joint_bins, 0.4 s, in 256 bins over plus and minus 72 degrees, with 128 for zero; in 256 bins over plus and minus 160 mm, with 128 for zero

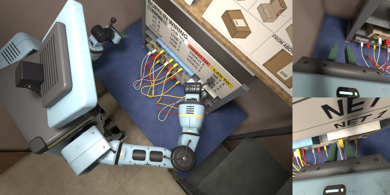R joints 95 52 -90 92 66 -63 47, 599 -321 213, 49 1 -87, -1 -100 -1, 24. L joints 26 2 -3 122 0 -90 3, 514 244 185, 72 0 -70, -1 -100 -1, 24. Torso joints 503. Base. Camera 161 -379 1166, 19 21 -96, 76 -65 0

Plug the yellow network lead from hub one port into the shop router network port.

129 131 129 134 128 126 130 55 128 128 128 128 128 128 128 55 128 128 128 128
